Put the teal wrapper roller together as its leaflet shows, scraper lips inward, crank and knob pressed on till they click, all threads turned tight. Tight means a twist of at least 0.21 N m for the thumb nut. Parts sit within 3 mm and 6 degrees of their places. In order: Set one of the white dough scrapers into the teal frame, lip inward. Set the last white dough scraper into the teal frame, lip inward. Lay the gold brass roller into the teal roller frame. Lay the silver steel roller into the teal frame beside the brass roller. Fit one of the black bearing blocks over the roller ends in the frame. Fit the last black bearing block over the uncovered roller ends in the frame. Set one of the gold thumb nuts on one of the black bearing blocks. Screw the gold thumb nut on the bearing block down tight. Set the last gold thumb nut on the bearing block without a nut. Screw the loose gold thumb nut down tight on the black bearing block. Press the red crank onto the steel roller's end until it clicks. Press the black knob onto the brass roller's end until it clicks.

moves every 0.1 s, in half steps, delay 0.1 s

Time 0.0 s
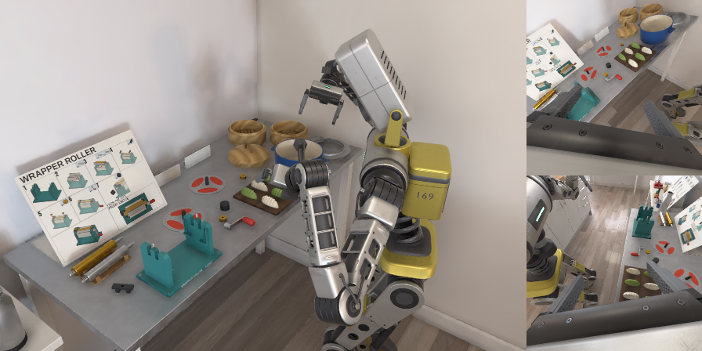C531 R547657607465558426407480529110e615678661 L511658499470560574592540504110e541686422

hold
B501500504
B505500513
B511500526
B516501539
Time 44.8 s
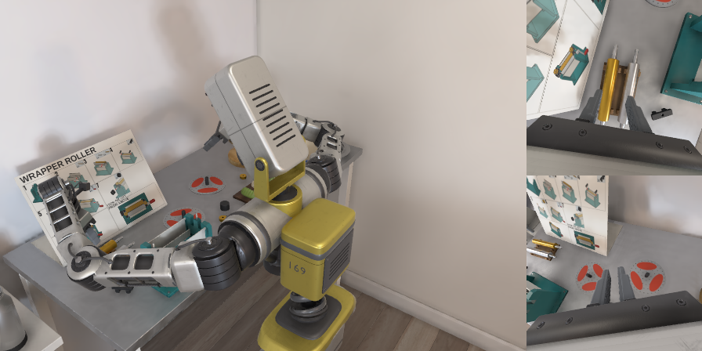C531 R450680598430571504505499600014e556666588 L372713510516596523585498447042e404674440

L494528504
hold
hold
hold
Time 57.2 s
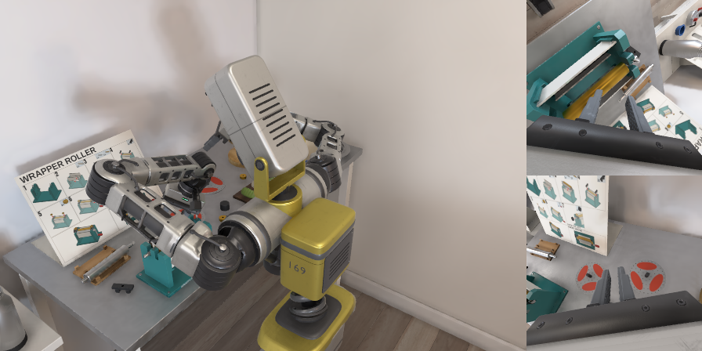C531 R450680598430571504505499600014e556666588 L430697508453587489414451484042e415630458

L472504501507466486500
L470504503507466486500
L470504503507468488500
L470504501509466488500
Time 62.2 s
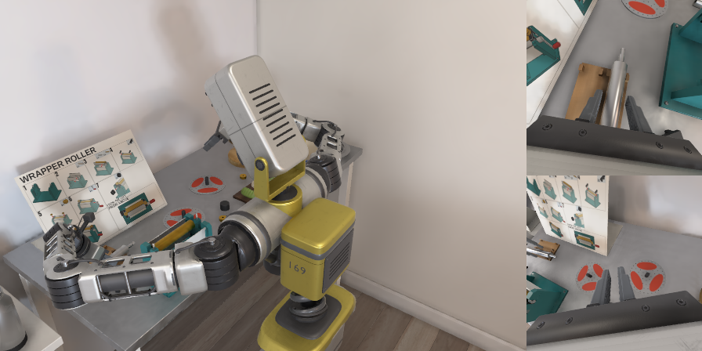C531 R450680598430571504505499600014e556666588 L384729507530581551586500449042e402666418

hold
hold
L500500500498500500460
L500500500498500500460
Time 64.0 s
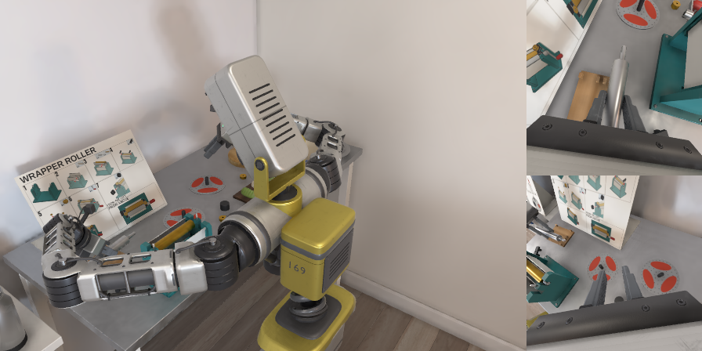C531 R452680581433574490483498599028e556666588 L388716508532579552586500448029e402659414

R518494411502466492500 L568420507510502494500
R516494413502466492500 L574424507510504494500
R516496415502468494500 L578434506508504494500
R516496419502468494500 L582438506508504494500
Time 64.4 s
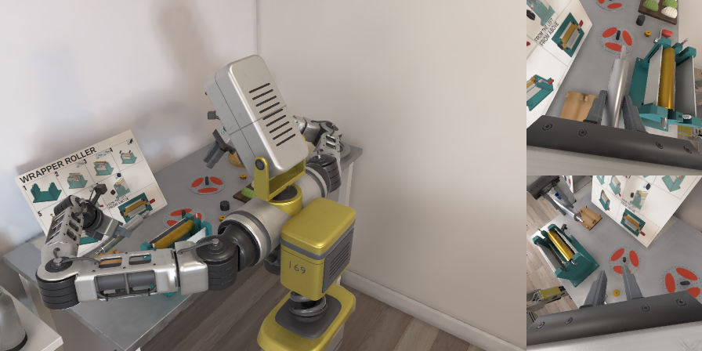C531 R456679562442577476459497591028e552666588 L404699509536574557585500447029e404654407

R516496423502466494500 L588444504510504492500
R514500425502466494500 L592454500510504492500
R512506424502466494500 L596466499510506492500e507486480
R509512428502468494500 L596480497510506494500
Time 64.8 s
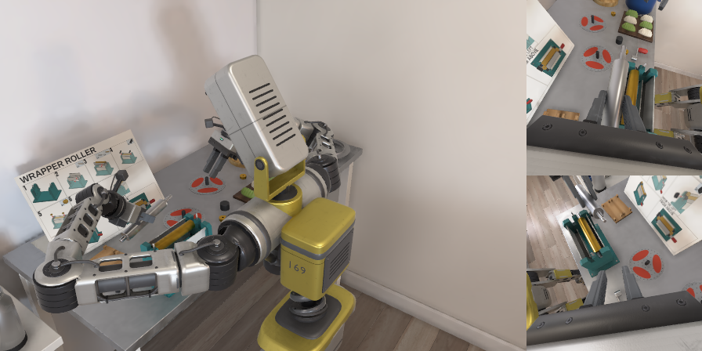C531 R459679545453580464437498577028e544666589 L424688509541568561583500444029e405651403

R505520436500470494500 L586506494508506494500
R501528446500474494500 L570526491506506494500
R496532462502480496500 L542534494504504494500
R495528478502488498500 L518530497
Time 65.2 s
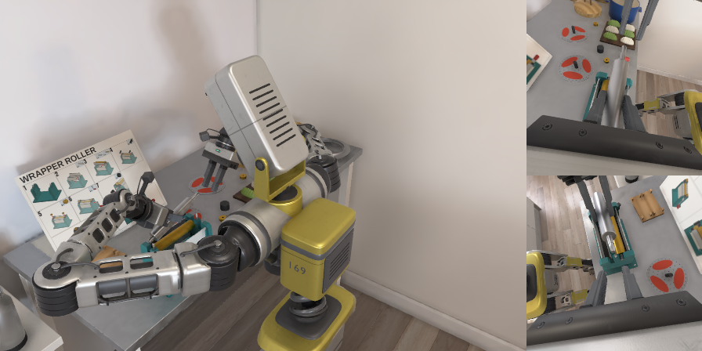C531 R459684531465583456422500562028e535669588 L441691508546563563581500441029e405653402

R498514490 L504518498502500500500
R500504498 L500504500
hold
hold
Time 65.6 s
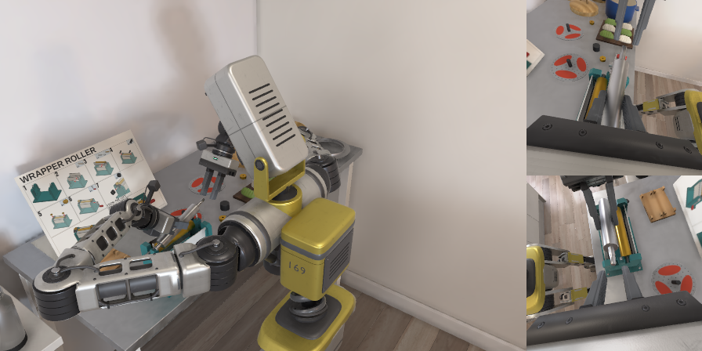C531 R459686529467583455419500559028e534670588 L442694508547562564581500441029e405655402

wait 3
L500500500
L500504498
L500508498500500498500
L500510498
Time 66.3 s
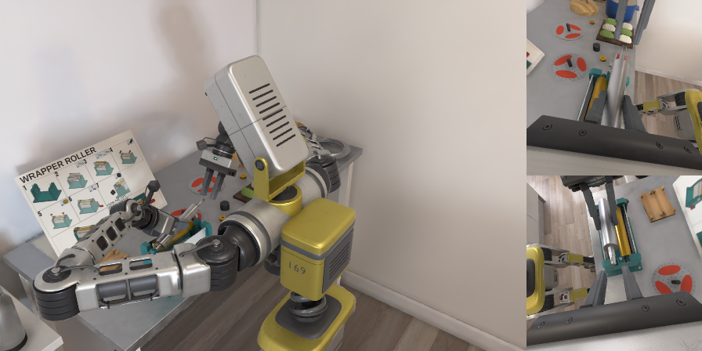C531 R459686530467583455420500559028e534670588 L442695508547562563581500441029e405655402

L500510498
L500508500
L500508500
L500508500
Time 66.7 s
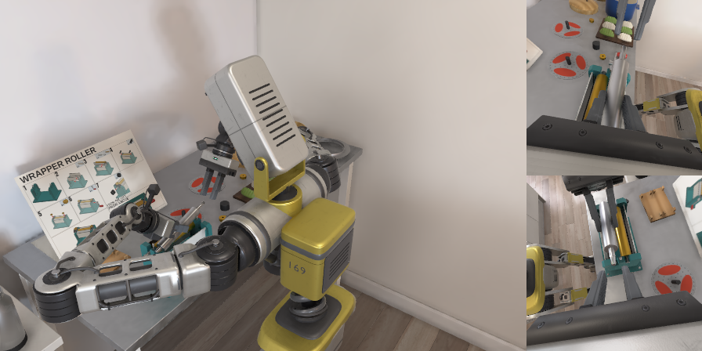C531 R459686530467583455420500559028e534670588 L442697508547561563581499441029e405656402

L500508500
L500508500
L500508500
L500508498
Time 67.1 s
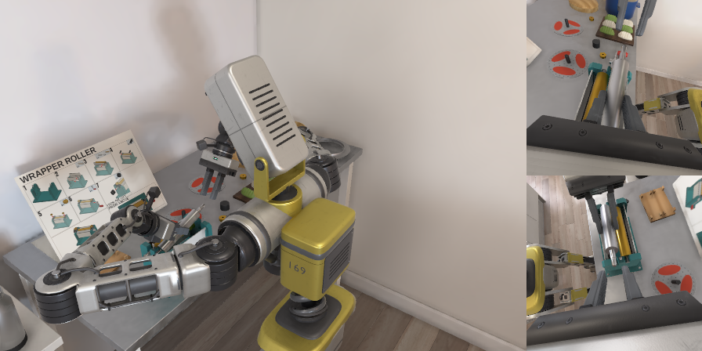C531 R459686530467583455420500559028e534670588 L442700508547561563581499441029e405657402

L500508498
L500510500
L498508498
hold
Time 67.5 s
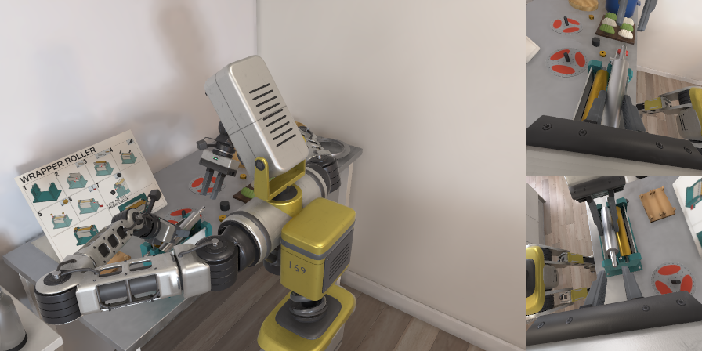C531 R459686530467583455420500559028e534670588 L442702508547562563581499441029e405658402

hold
R494516494
R489532487498500500500
R487534485 L498500498
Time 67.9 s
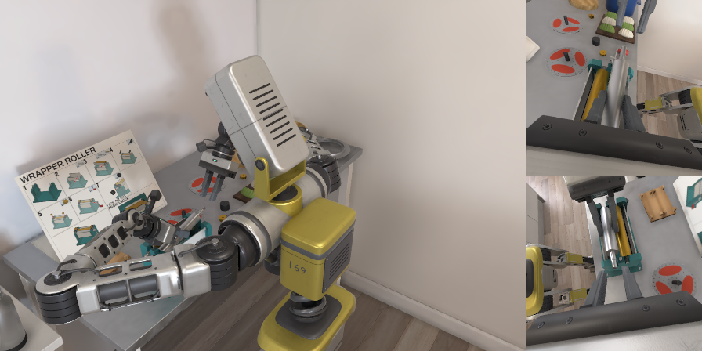C531 R458690528467583455420501559028e533672588 L442702508547562563581500441029e405658402

R489530487
R491528488
R492524490
R496514494
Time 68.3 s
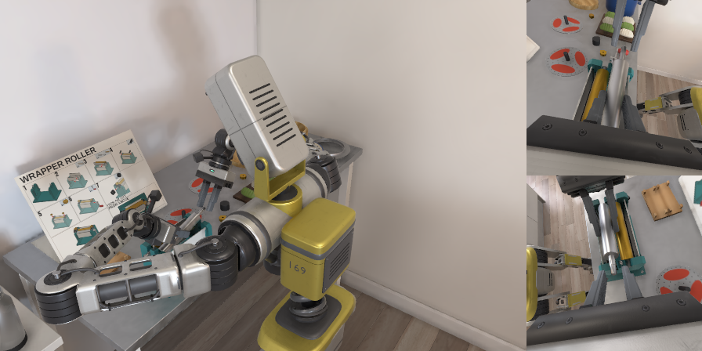C531 R456696526467583455420501559028e531675587 L442702508547562563581500441029e405658402

hold
hold
R500500500500500500472
hold
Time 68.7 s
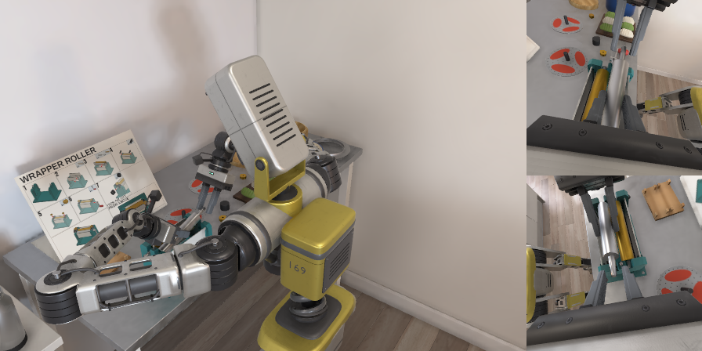C531 R456697526467583454420501559013e532675587 L442702508547562563581500441029e405658402

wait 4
L500498500500500500500
hold
hold
hold
L500500500500500500510
L500500500500500500509
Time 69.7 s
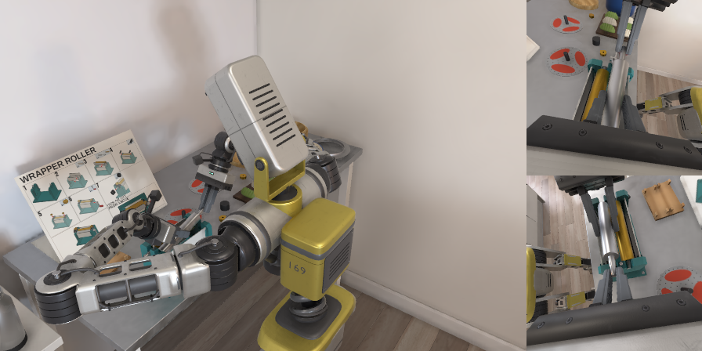C531 R456697526467583454420501559009e532675587 L442702508547562563581499441032e405658402

hold
hold
L496494494
L489478481
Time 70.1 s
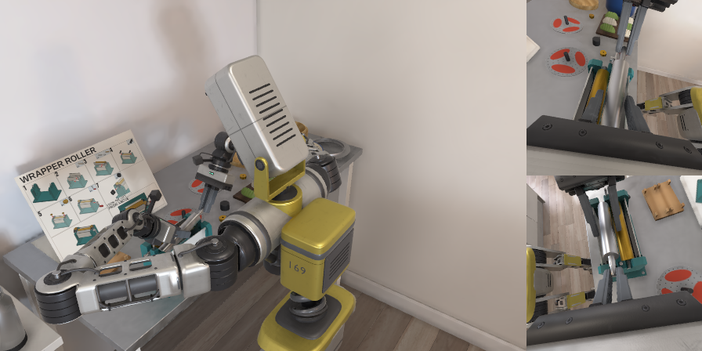C531 R456697526467583454420501559009e532675587 L442702508547562563581499441038e405658402

L481464471502500500500
L479458469
L482454465
L486450459
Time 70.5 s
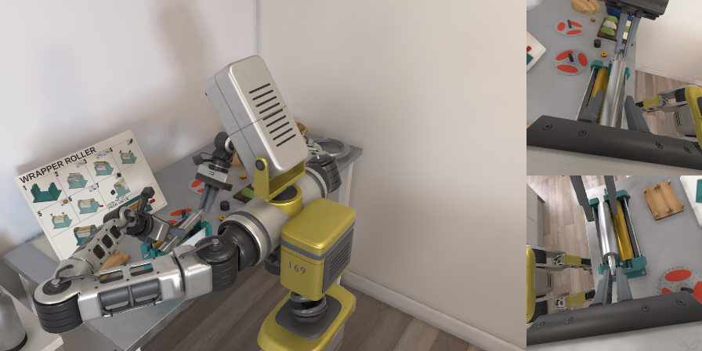C531 R456697526467583454420501559009e532675587 L438694502547561564581500441038e409656393

L490454459
L496466468
L499478478
hold
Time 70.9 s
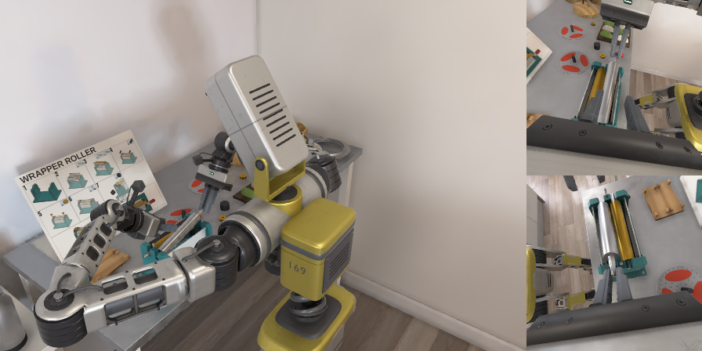C531 R456697526467583454420501559009e532675587 L436685494547561564581500441038e413655386

L500498498
hold
hold
hold
R500504500498500502500
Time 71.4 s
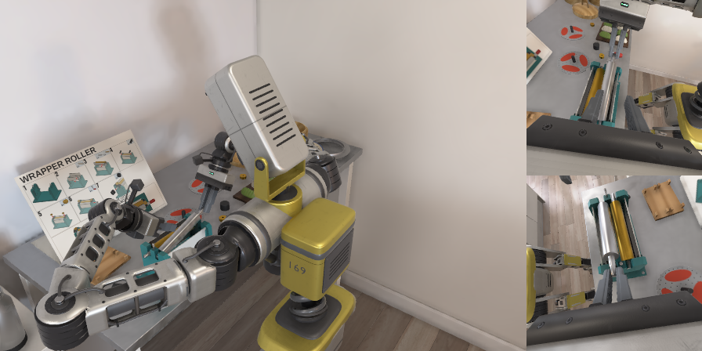C531 R456697526467583454420501559009e532675587 L436684493547561564581500441038e413655386

R500508500
R500510500496500504500
R500510500496500504500
R500510500496500504500
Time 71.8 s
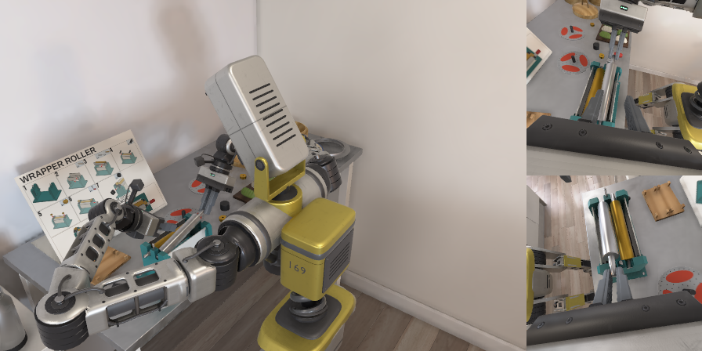C531 R456699526465580452419500559009e535677587 L436684493547561564581500441038e413655386

R500510500
R500510500496500502500
R500510500496500504500
R500508500496500504500
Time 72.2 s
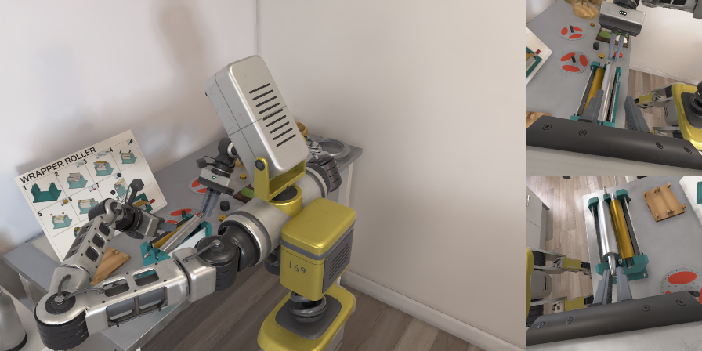C531 R456701526463578449419500559009e538679586 L436684493547561564581500441038e413655386

R500508500496500504500
R500508500496500502500
R500508500496500502500
R500508500496500504500
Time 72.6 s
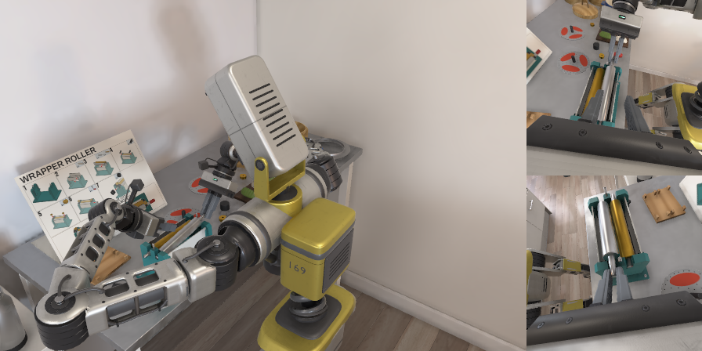C531 R456703526461575447419500559009e540680586 L436684493547561564581500441038e413655386

R500510500496500504500
R500508500496500504500
R500508500496500502500
R500508500496500504500
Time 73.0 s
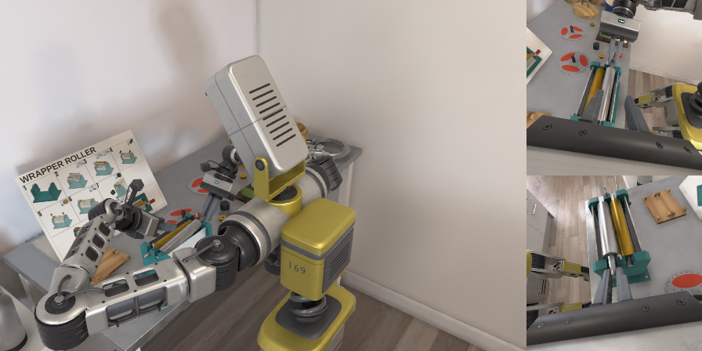C531 R456705526459572444419500559009e542682586 L436684493547561564581500441038e413655386

R500510500496500504500
R500510500496500504500
R500510500496502502500
R500508500496502502500
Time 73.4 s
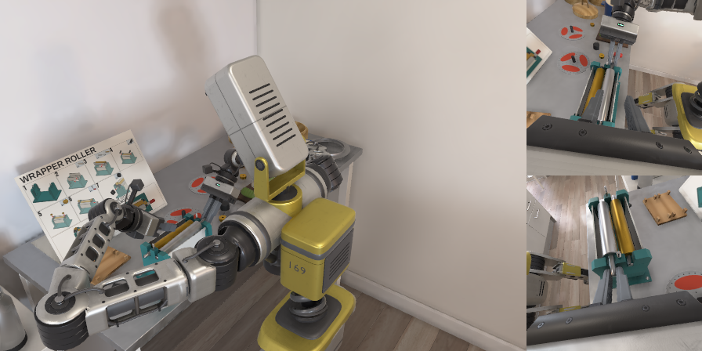C531 R456707526457569442419500559009e545683585 L436684493547561564581500441038e413655386

R500508500496500502500
R500510500496500504500
R500510500496500504500
R500508500496500502500
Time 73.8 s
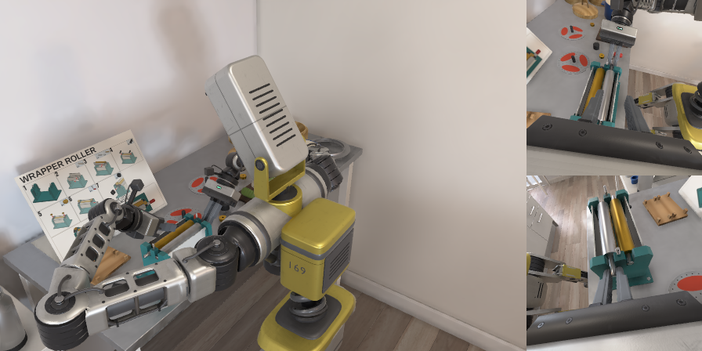C531 R456710526455566439419500559009e547685584 L436684493547561564581500441038e413655386

R500506500498500502500
R500504500
hold
hold
R500504500500500500515
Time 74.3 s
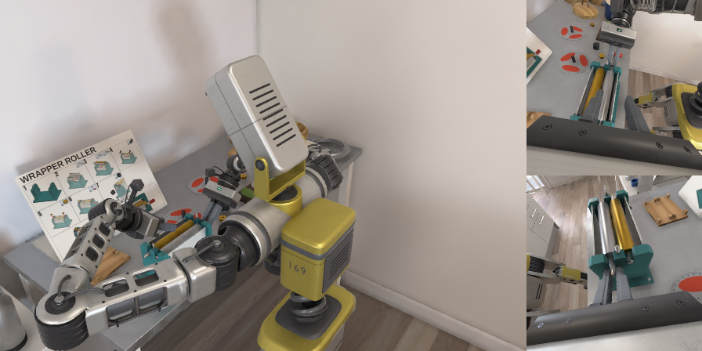C531 R456710526455564438419500559009e548685584 L436684493547561564581500441038e413655386

hold
hold
R500500500
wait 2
R508480510 L475498489496490502540
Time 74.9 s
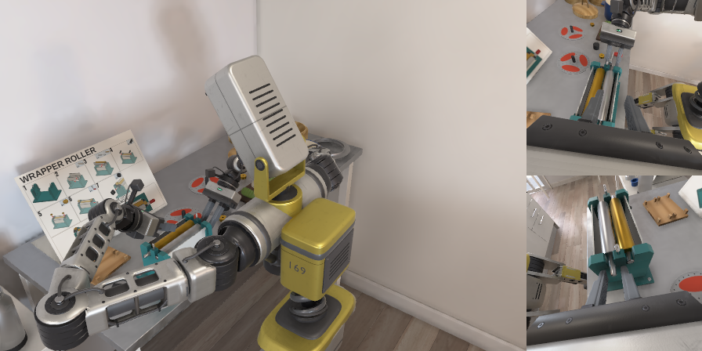C531 R456710526455564438419500559024e548685584 L436684493547561564581500441038e413655386

R515462521 L447498477490480504540
R521452527500502498500 L428506465488474503521
R521446529500508498500 L416518458486468505500
R517438531502518498500 L414540456486466505500
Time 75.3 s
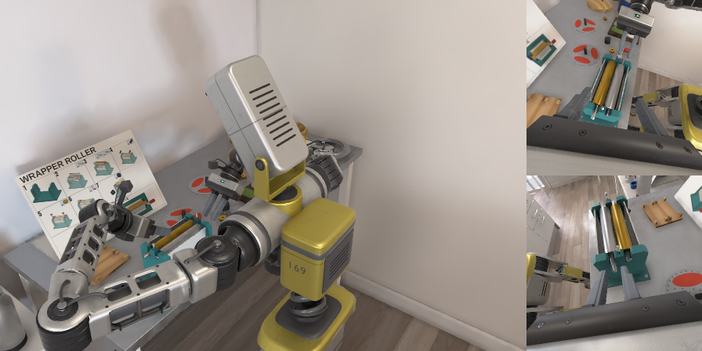C531 R459702531454565439420500561024e553679586 L424685487535567566589498455080e417655380

R515432531502528496500 L420560458486468505500
R515432529502534496500 L430580465486470505500
R513434527502536496500 L441590473488474505500
R511434527502534496500 L455590484490478504500
